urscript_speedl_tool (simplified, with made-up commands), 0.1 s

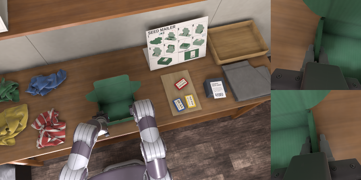R -4 1360 441, -12 81 58, 97 -4 26, 22. L -224 1343 369, -15 79 59, 97 0 25, 13. Base. Camera 1390, 0 93 37, 100 0 0

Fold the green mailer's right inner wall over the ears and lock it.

right: speedl(in_tool([0.076, 0.008, -0.075, 0.00, 0.00, 0.00]), a=5)
right: rq_move(173)
left: speedl(in_tool([0.002, 0.001, 0.006, 0.00, 0.00, 0.00]), a=5)
left: rq_move(232)
set_base([0.000, 0.000, 0.00])
